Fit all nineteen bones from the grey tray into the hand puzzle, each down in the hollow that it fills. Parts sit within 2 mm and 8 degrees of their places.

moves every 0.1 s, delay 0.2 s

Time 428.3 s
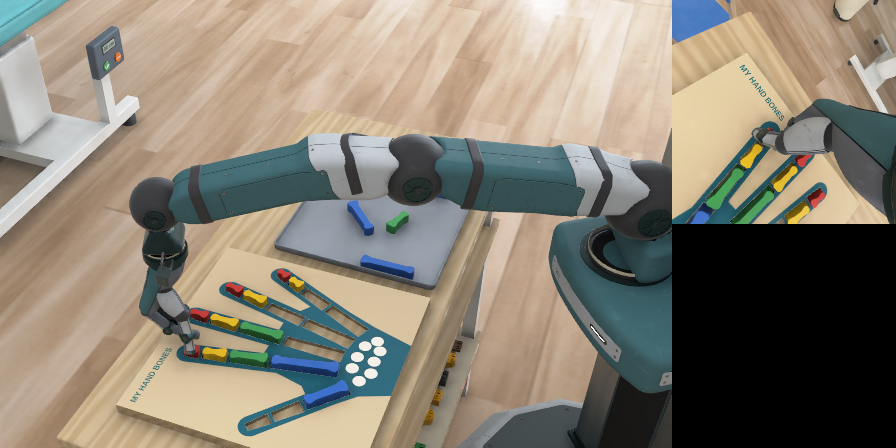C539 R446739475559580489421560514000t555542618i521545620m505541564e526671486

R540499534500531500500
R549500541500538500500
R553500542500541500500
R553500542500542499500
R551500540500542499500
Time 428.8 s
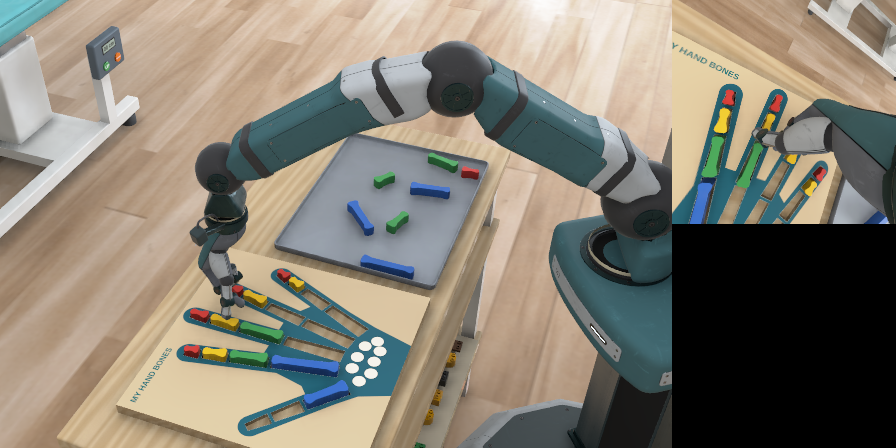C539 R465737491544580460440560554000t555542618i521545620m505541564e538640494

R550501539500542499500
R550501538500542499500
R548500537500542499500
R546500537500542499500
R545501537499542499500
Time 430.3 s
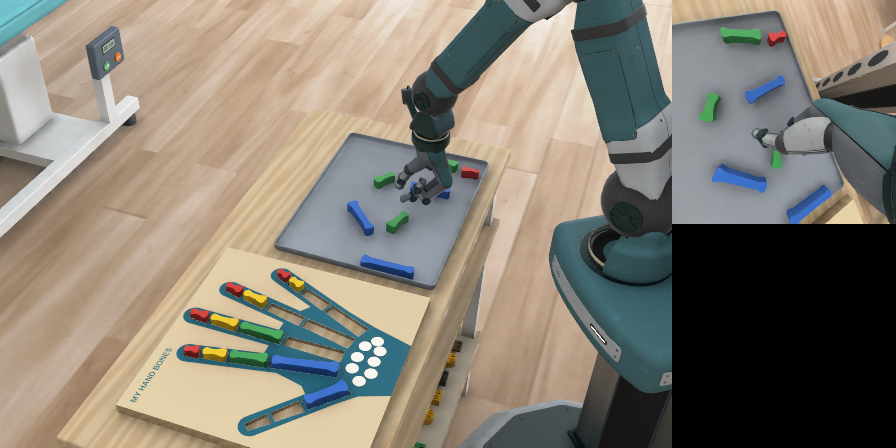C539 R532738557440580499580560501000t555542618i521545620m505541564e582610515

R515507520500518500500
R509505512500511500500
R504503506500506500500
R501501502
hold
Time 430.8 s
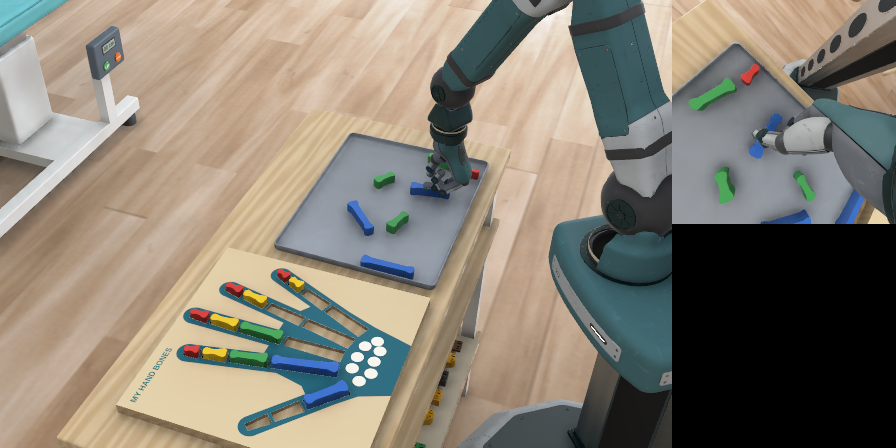C539 R541741570444580523574561470000t555542618i521545620m505541564e583612522

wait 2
R500505500t500499500
R500510500
R500511500
R500509500t500499500
R500506500500499500500t500499500
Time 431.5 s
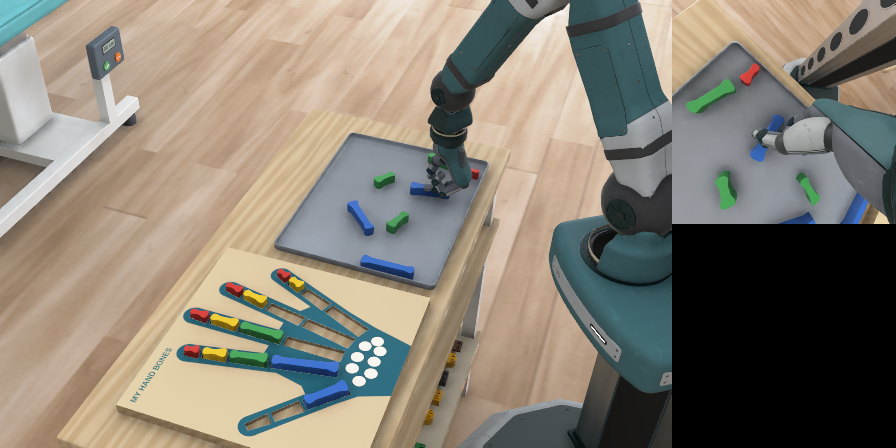C539 R541744570444580523574561470000t555541618i521545620m505541564e582613523

R500504500t500499500
Rt500499500
Rt500499500
R500500500
hold
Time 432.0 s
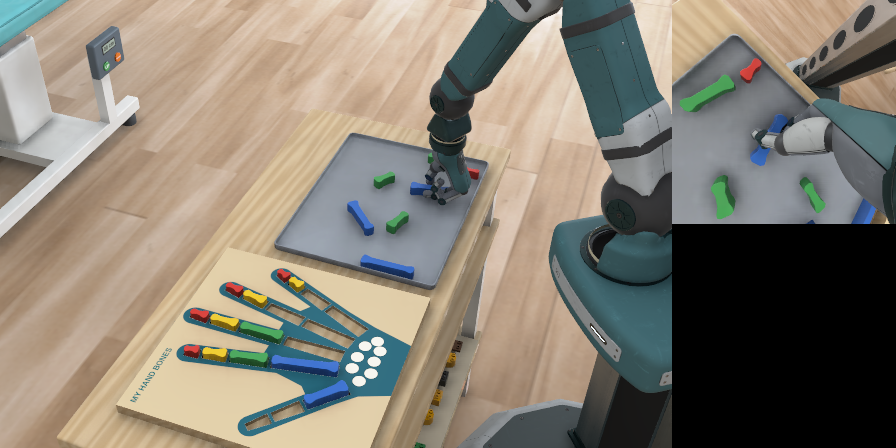C539 R541747570444580523574560470000t555539618i521545620m505541564e580615525

Rt497503501
hold
Rt497503500
Rt497501501
hold
Rt497501501
hold
Rt497502500
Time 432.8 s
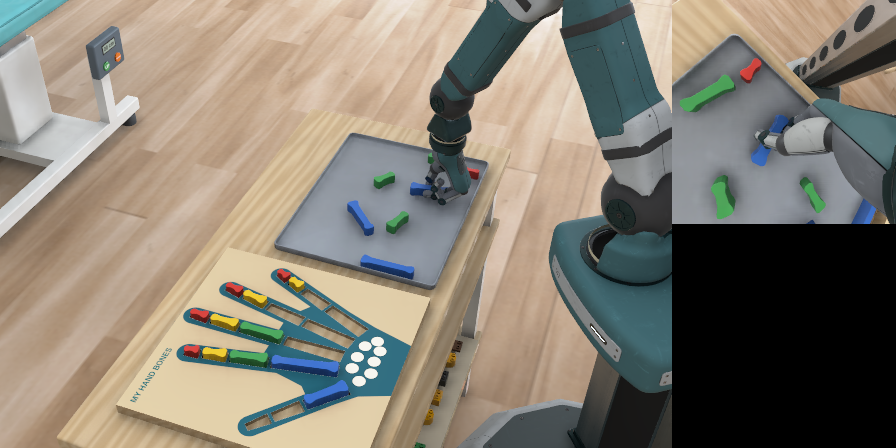C539 R541747570444580523574560470000t551542620i521545620m505541564e580615525

Rt497502500
Rt497503500
hold
Rt499503500i500499500
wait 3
R500499500
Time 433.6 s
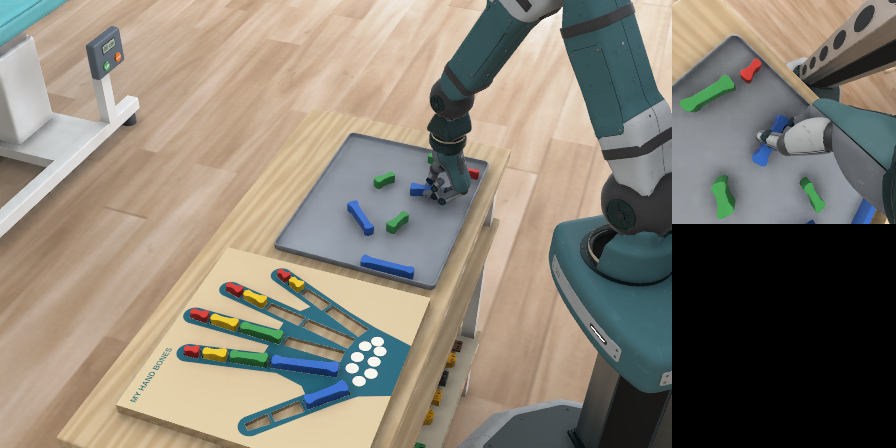C539 R541747570444580523574560470000t549543620i521545620m505541564e580615525

R500494500
R500489500
R500483500
R500480500
R500487500
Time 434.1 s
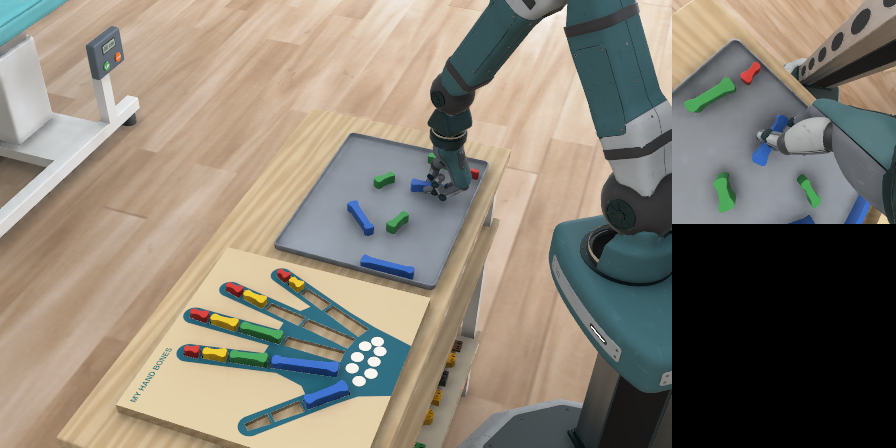C539 R541743570444580523574560470000t549544620i521545620m505541564e582613524

R500495500
hold
hold
R499495496500497500500
R497490492500493500500
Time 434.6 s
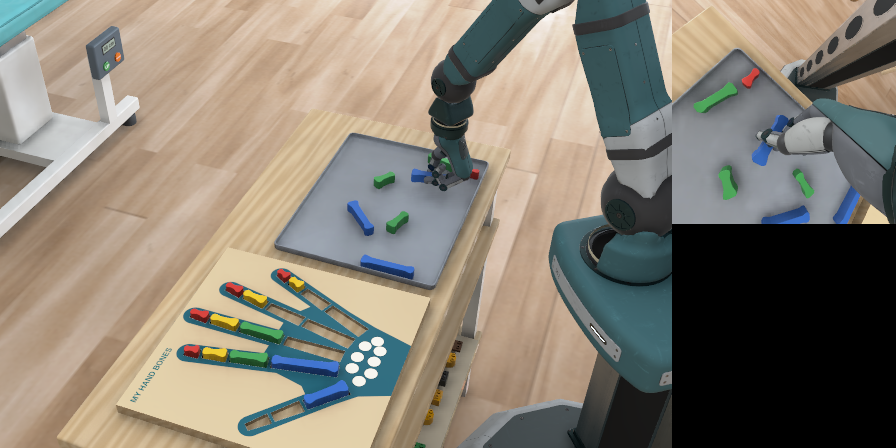C539 R541739570444580523574560470000t549544620i521545620m505541564e585611521

R495492485500487500500
R493497479500481500500
R489499471500474500500
R488500465500468500500
R487500463500465500500
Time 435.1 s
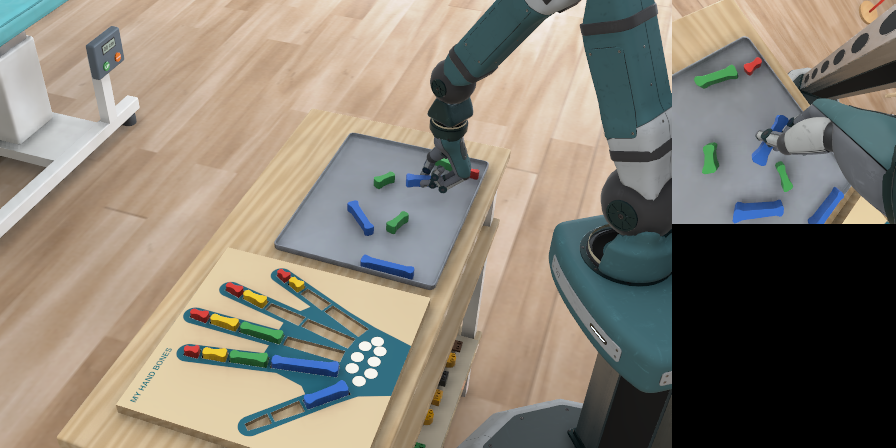C539 R538736562440580509579561489000t549544620i521545620m505541564e586609516

R486500463500465500500
R485500464500465499500
R485500465500465499500
R484500465500465500500
R483500465500465500500
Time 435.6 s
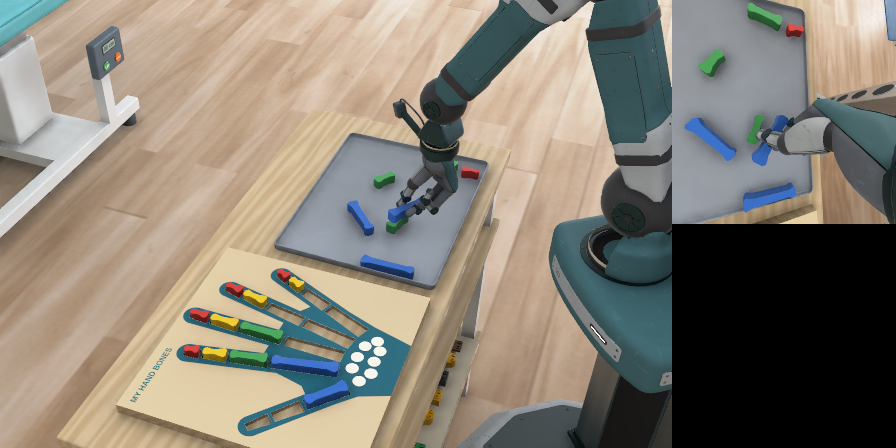C539 R531736540448580470569560539000t549544620i521545620m505541564e586607509

R483500466500465500500
R482500467500465500500
R481500467500465500500
R479500467500465500500
R478500466500465500500
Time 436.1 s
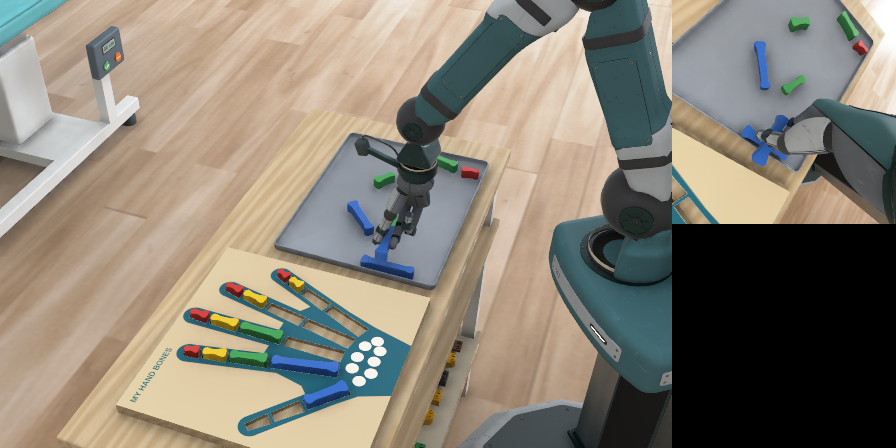C539 R524736520477580444530560574000t549544620i521545620m505541564e582608504

R478501466500465500500
R477502466500465500500
R477503467500466500500
R480504471500471501500
R484503477500478501500
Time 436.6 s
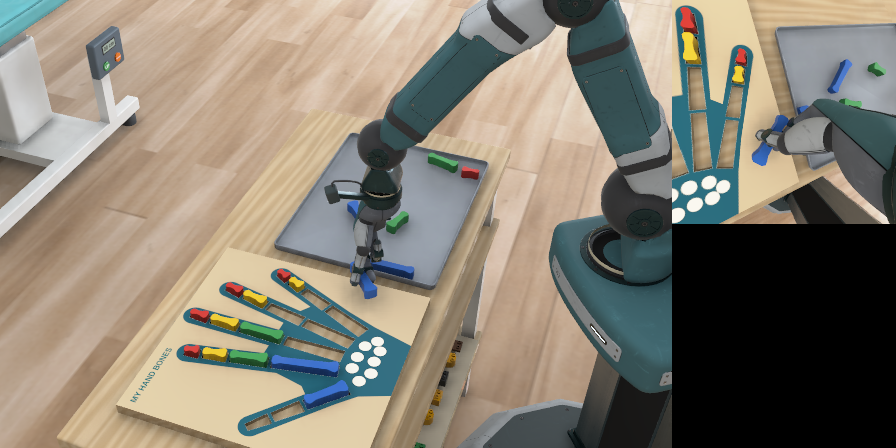C539 R514737501518580442478560577000t549544620i521545620m505541564e574611499

R488502484500486500500
R492502490500491500500
R495502495500494501500
R498502496500496501500
R498503497500498500500
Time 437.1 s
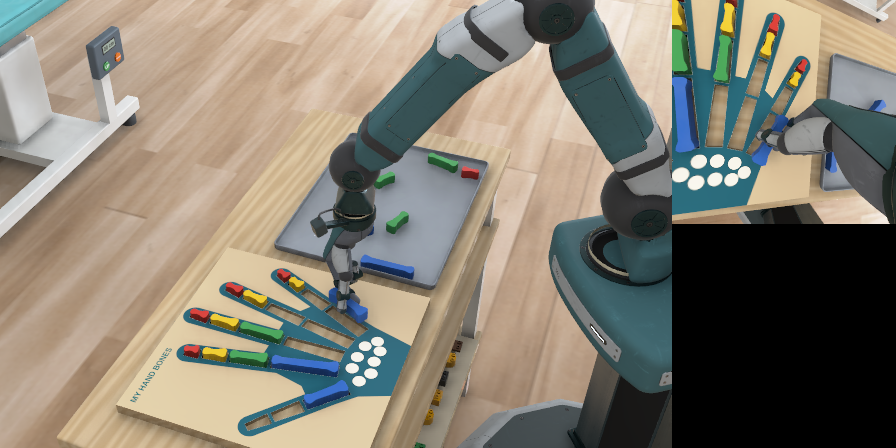C539 R508738491535580451454560565000t549544620i521545620m505541564e566614495

R499503498500499500500
R499502499
R500501500
R500501500
hold
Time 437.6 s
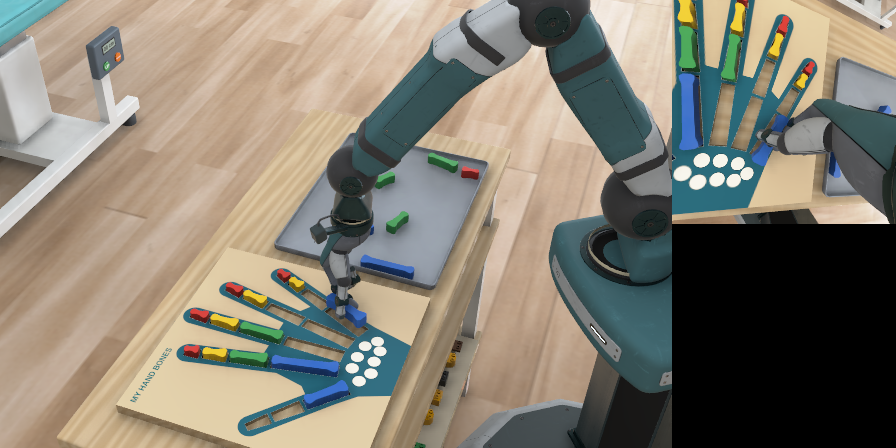C539 R507739490536580452452560564000t549544620i521545620m505541564e565615495

hold
R500500502500499500500
R500501504
R500503502500499500500
R500503499
R500504498
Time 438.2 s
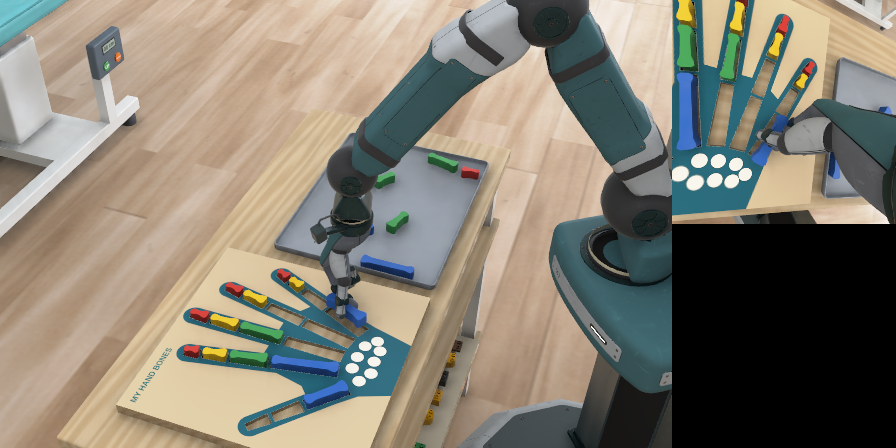C539 R507740491537580452451560563000t549544620i521545620m505541564e565615495

R500504498
R500504499
R500504500
R500504500
R500504500
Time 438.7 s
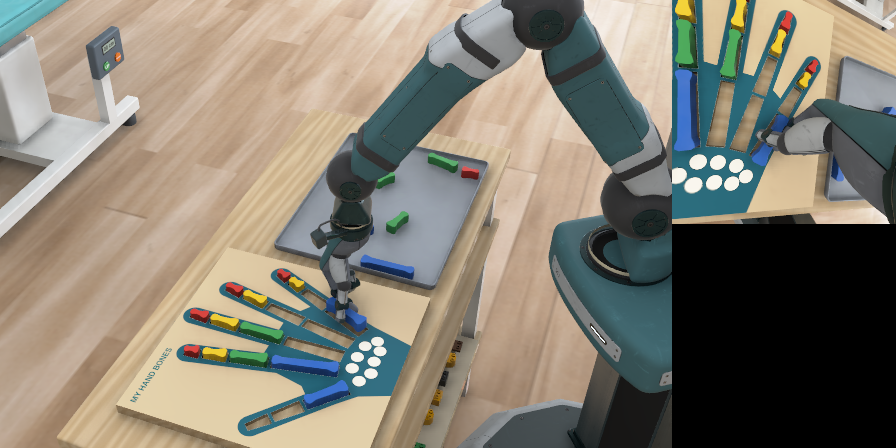C539 R507742490537580453451560563000t549544620i521545620m505541564e563616495

R500505500
R500505500
hold
hold
hold
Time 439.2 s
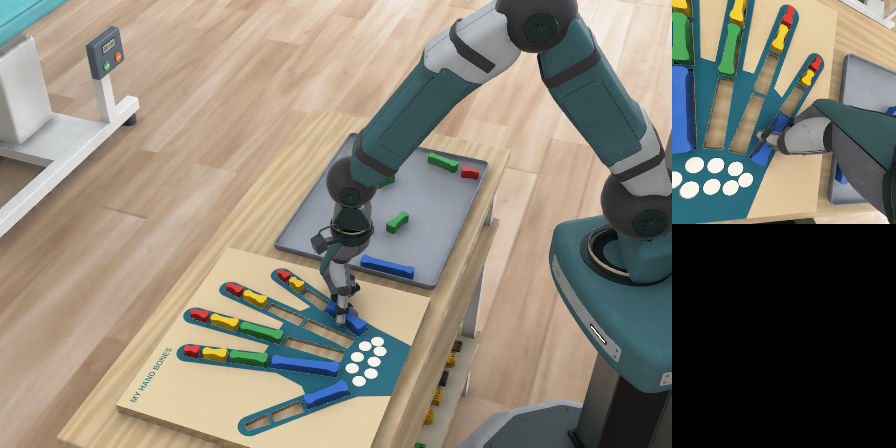C539 R507744490537580453451560563000t549544620i521545620m505541564e562617495

Rt504495498i500501499
Rt501492498i499501499
Rt501492497
Rt502497499
Rt504502500i501500501
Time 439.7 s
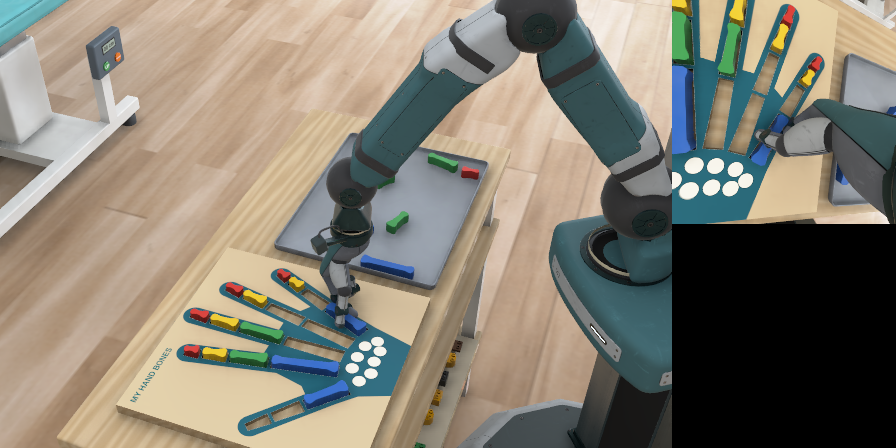C539 R507745490537580453451560563000t551541619i520545619m505541564e561617495

Rt504504501
Ri501499502
hold
hold
Ri500501500
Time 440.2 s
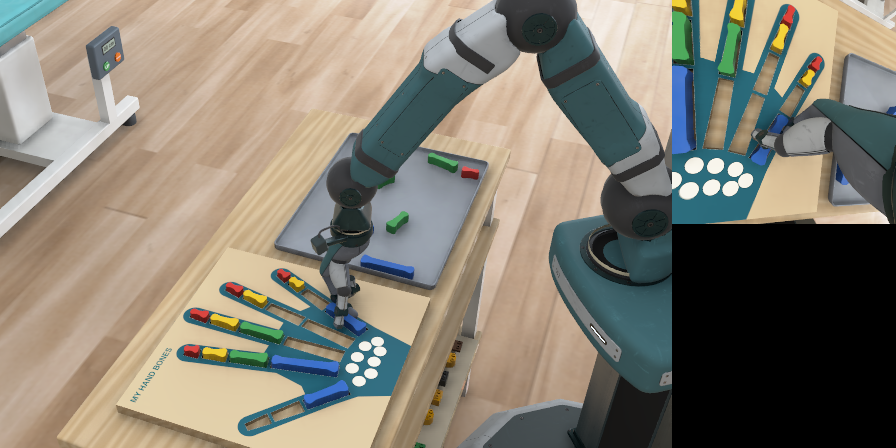C539 R507745490537580453451560563000t555540618i521545620m505541564e561617495

Ri499503499
Ri499506500
R500499500i499507500
R501494500i499505500
R501489502i500502501
R502484505500503500500i501497500
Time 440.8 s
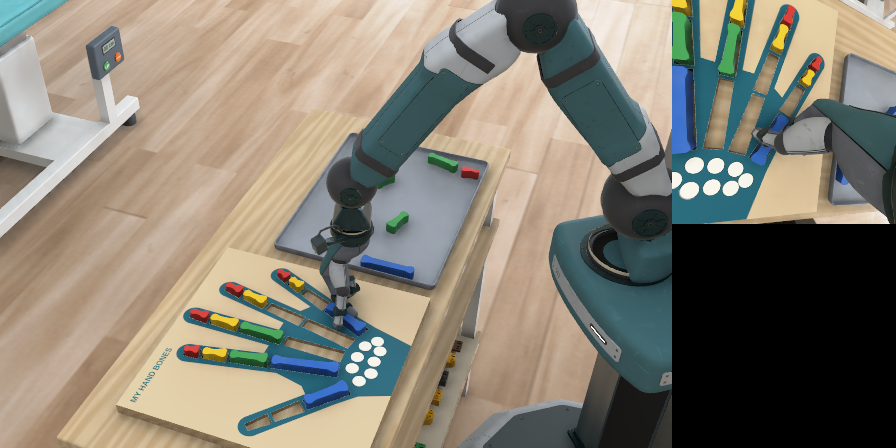C539 R507744490537580453451560563000t555541618i520547619m505541564e562617495

R504482510500506500500i501495500
R507488520500511500500
R509496530500517499500
R512499541500524499500
R515500549500529500500
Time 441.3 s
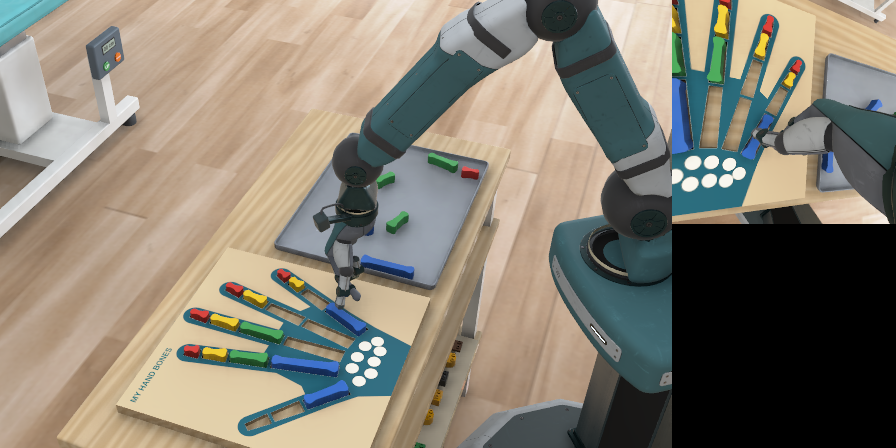C539 R509737495532580449457560567000t555541618i520546620m505541564e568613497

R516500552500531500500
R516500552500531500500
R515501552500531500500
R514500552500532500500
R513500551500532500500
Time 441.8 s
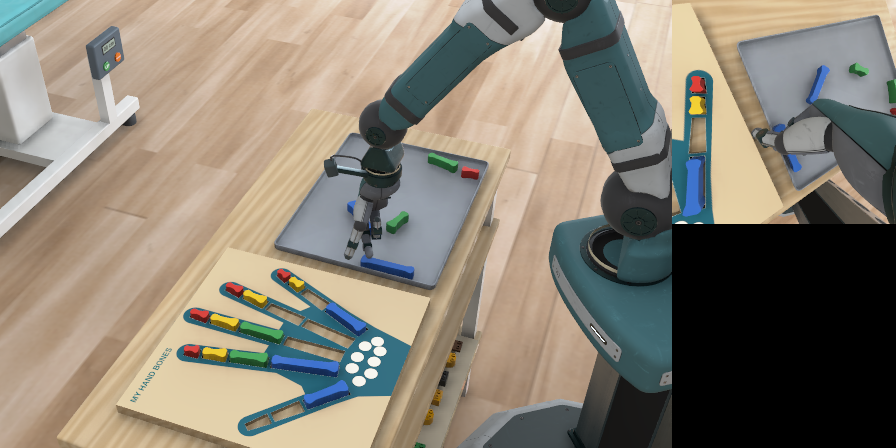C539 R515737520502580440497560580000t555541618i520546620m505541564e573612507

R513500551500532500500
R511501552500531500500
R510501552500531500500
R510504552500532500500
R509507550500531500500
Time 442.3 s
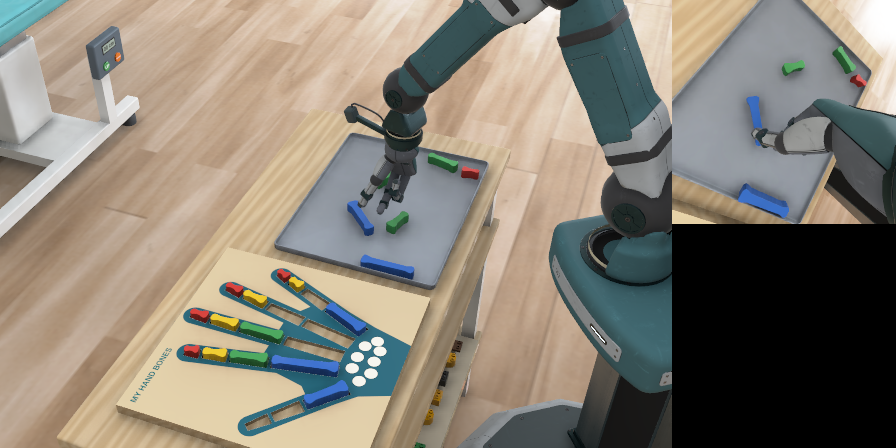C539 R520737549468580449543560567000t555541618i520546620m505541564e576613517

R507508543501526501500
R505507534501521501500
R503506523500514500500
R502505514500508500500
R500502507500504500500
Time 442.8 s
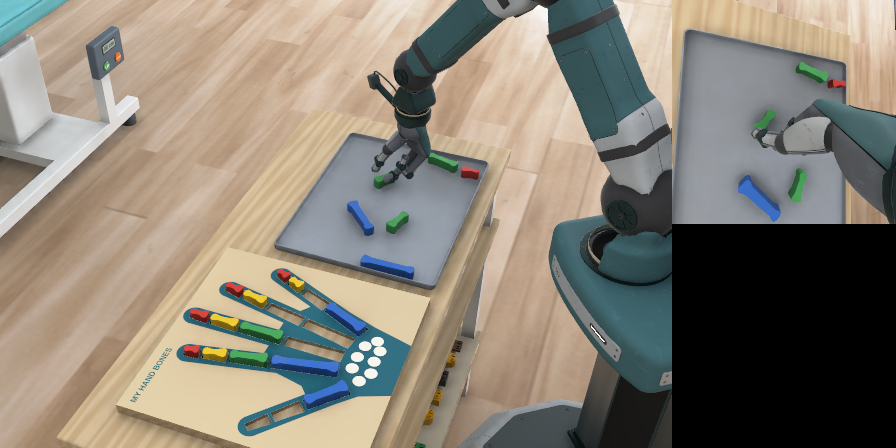C539 R523740574447580472570560538000t555541618i520546620m505541564e575619529

R500500502
hold
hold
hold
R500505500t500499500
R500510500
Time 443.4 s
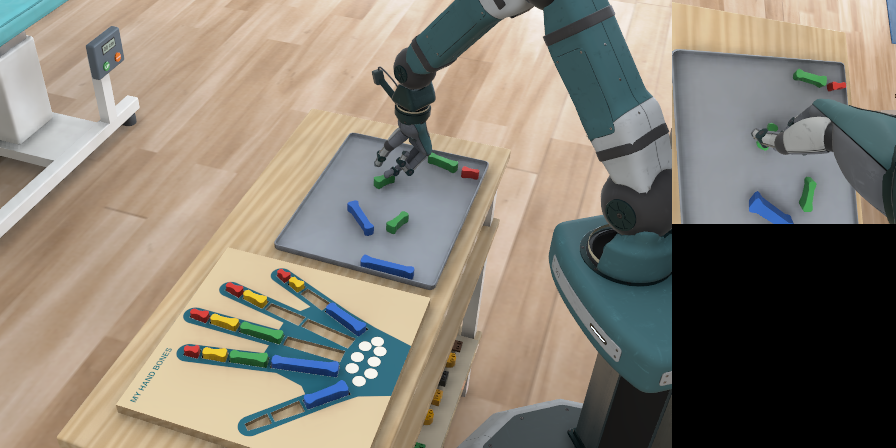C539 R523741578445580476573560532000t555541618i520546620m505541564e575620531

R500511500
R500509500t500499500
R500506500t500499500
R500504500t500499500
hold
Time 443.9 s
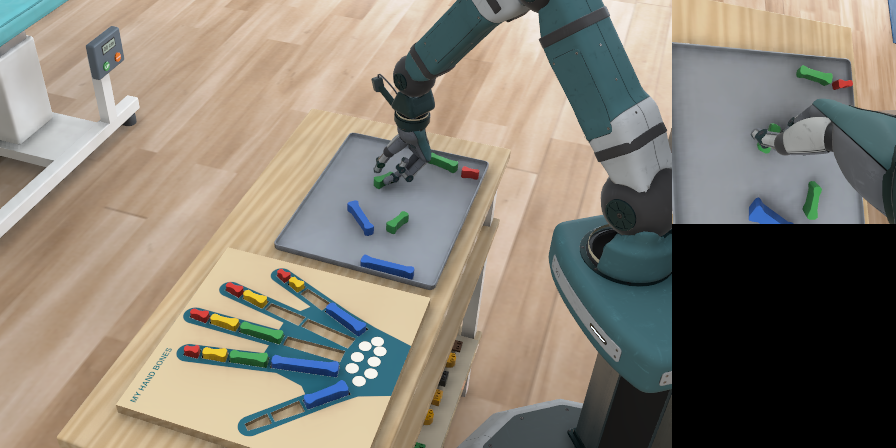C539 R523745578445580476573560532000t555540618i520546620m505541564e573622533

hold
hold
Rt497503501
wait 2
Rt497501501
Rt497500501
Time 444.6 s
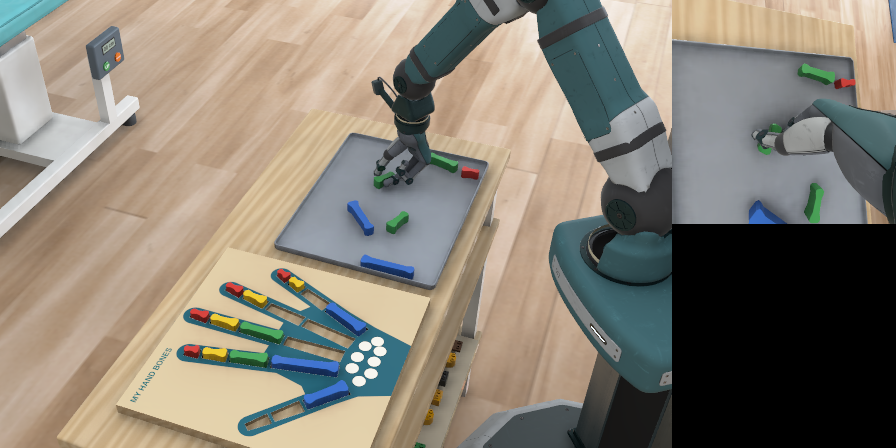C539 R523746578445580476573560532000t553541619i520546620m505541564e573623533

hold
Rt497501501
Rt497502500
Rt497501500
hold
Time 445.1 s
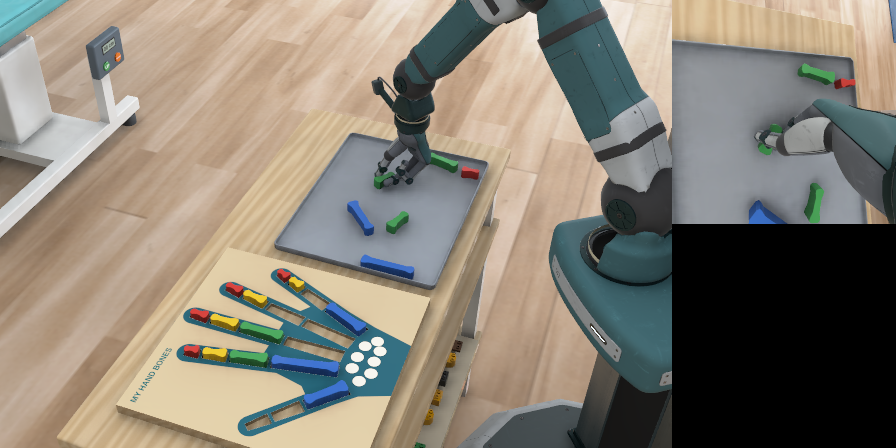C539 R523746578445580476573560532000t550542620i520546620m505541564e573623533

Rt497501500i500499499
Rt498502500
hold
Ri500499500
hold
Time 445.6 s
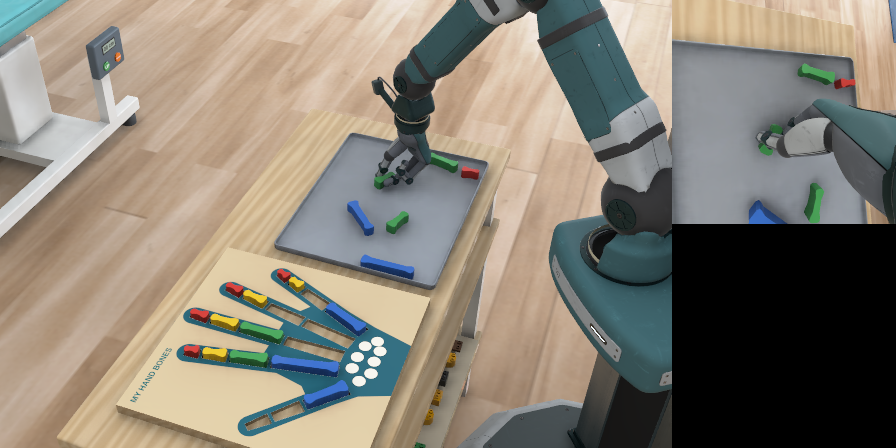C539 R523746578445580476573560532000t547543620i520545619m505541564e573623533

hold
R500499500
R500494500
R500488500
R500483499
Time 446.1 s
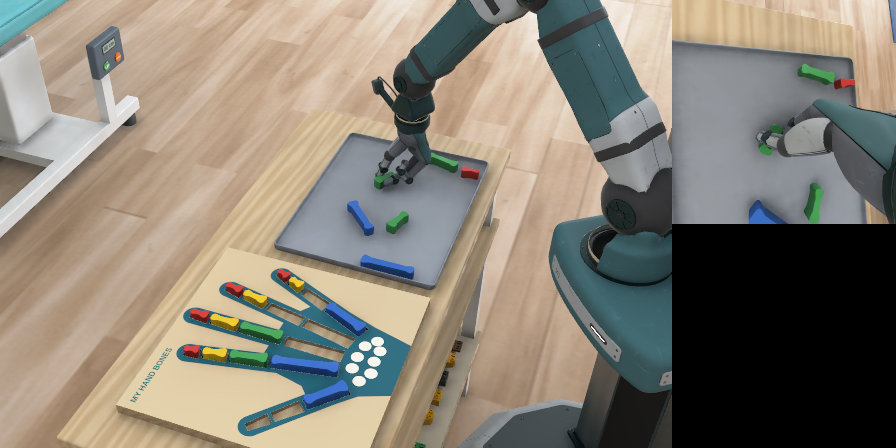C539 R523746578445580476573560532000t548543620i520545620m505541564e573622533

R500480500
R500487500
R500495500
hold
hold
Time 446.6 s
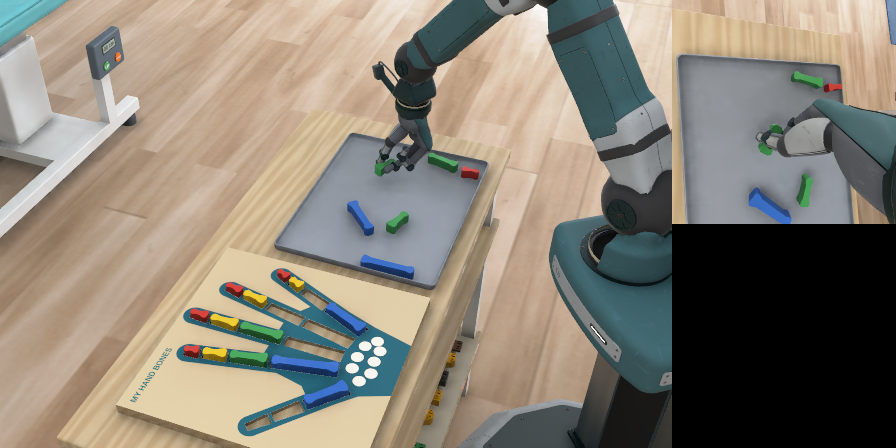C539 R523738578445580476573560532000t548543620i520545620m505541564e576619530

R499495496500497500500
R498491490500493500500
R495493481500488500500
R492497473500482500500
R490500463500475500500
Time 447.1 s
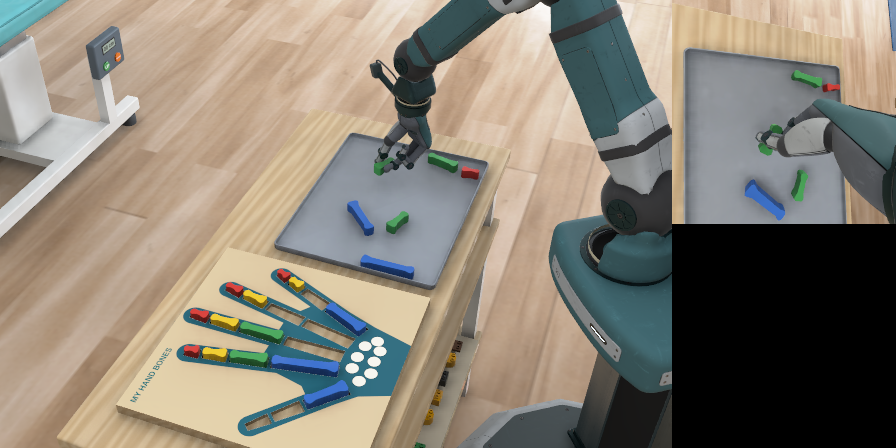C539 R523736575447580472571560537000t548543620i520545620m505541564e577618528

R488500455500469500500
R486500451500466500500
R485500451500466500500
R484500452500467500500
R483500452500467500500
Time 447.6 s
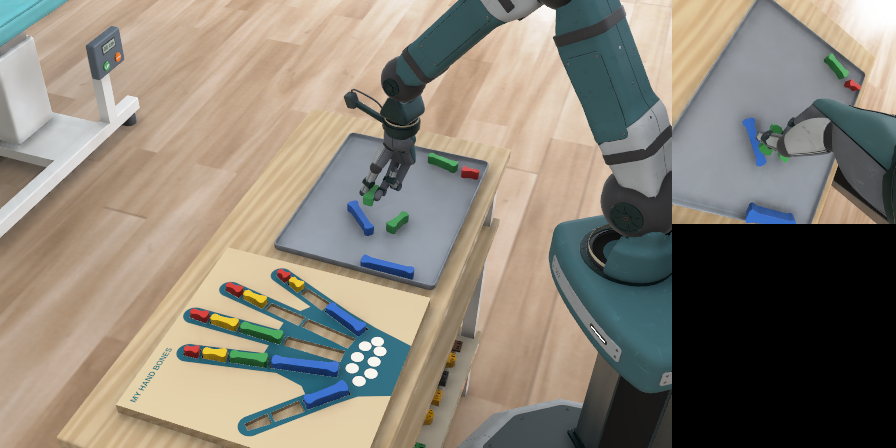C539 R518736551468580449542560568000t548543620i520545620m505541564e575614519

R482499452500467500500
R481499452500466500500
R480500451500466500500
R480500451500467500500
R479500450500467500500
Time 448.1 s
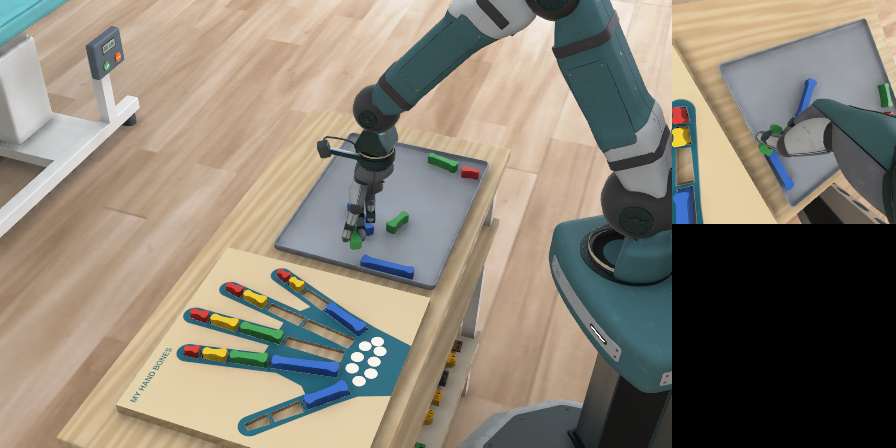C539 R510736524505580440493560580000t548543620i520545620m505541564e571613510

R479500450500467500500
R478500450500467500500
R477500448500466500500
R477500447500466500500
R476500447500467500500
